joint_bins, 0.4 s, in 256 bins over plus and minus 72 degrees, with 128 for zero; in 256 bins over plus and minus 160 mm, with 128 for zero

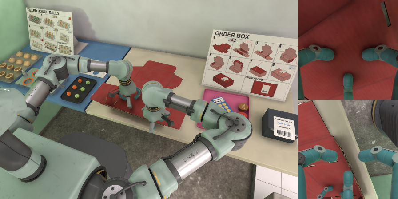R joints 94 44 -89 127 120 -103 -13, 419 -157 867, 13 8 -99, -62 78 -1, 39, tips 0 -28 133, 24 14 133, -24 14 133. L joints 96 13 -107 81 125 -90 -2, 543 38 804, 0 0 -100, 6 100 0, 52, tips 0 34 133, 30 -17 133, -29 -17 134. Torso joints 250. Base. Camera -16 -370 1593, 58 30 -76, 37 -92 -8

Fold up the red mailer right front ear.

122 127 128 123 122 130 124 71 128 128 128 128 128 128 128 128 128 127 128 128 127 128 128 128 95 128 128 130 127 128 129 128 128 128 128 128 128 128
